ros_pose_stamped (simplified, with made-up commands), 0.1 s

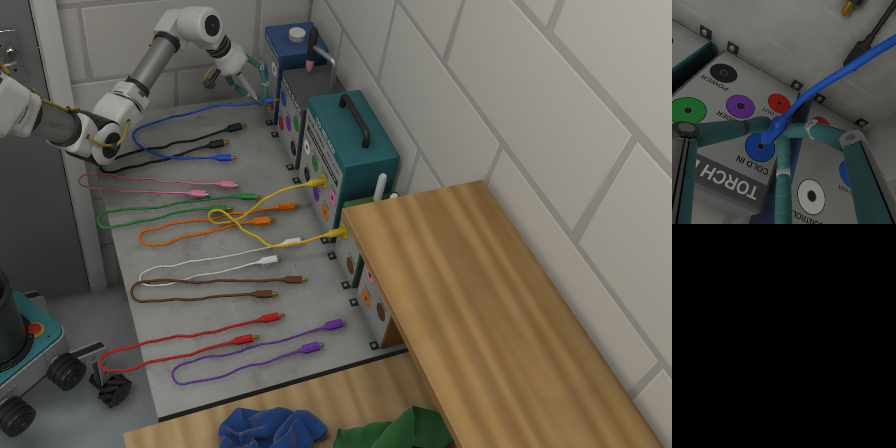R 748 -268 143, 47 -30 -83, 55 84 0, 7, tips 0 -22 198, 3 2 199, -4 2 200. Base. Camera -438 -1157 1372, 59 30 -75, 58 -81 13
pose: {position: {x: 0.7481, y: -0.2679, z: 0.1434}, orientation: {x: 0.274, y: 0.917, z: -0.081, w: 0.278}}
gripper: {position: 0.0071}
thumb: {thumb_x: 0.0000, thumb_y: -0.0221, thumb_z: 0.1980}
index: {index_x: 0.0028, index_y: 0.0016, index_z: 0.1992}
middle: {middle_x: -0.0042, middle_y: 0.0017, middle_z: 0.2001}
base: {forward: 0.0000, left: 0.0000, turn_left: 0.000}

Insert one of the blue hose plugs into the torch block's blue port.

pose: {position: {x: 0.7503, y: -0.2694, z: 0.1441}, orientation: {x: 0.269, y: 0.921, z: -0.076, w: 0.273}}
gripper: {position: 0.0292}
thumb: {thumb_x: 0.0000, thumb_y: -0.0018, thumb_z: 0.1914}
index: {index_x: -0.0263, index_y: -0.0153, index_z: 0.1832}
middle: {middle_x: 0.0265, middle_y: -0.0154, middle_z: 0.1822}
base: {forward: 0.0001, left: 0.0000, turn_left: 0.000}
